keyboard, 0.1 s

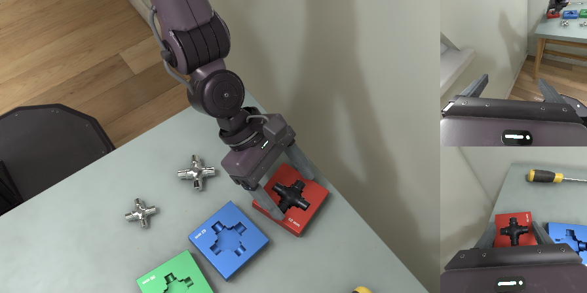R 91 707 312, 55 72 -43, -61 0 -79, 76. L -317 556 906, 73 59 -34, -55 22 -80, 110. Camera 742, -3 87 49, 100 3 0

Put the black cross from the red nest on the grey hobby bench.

R> x40
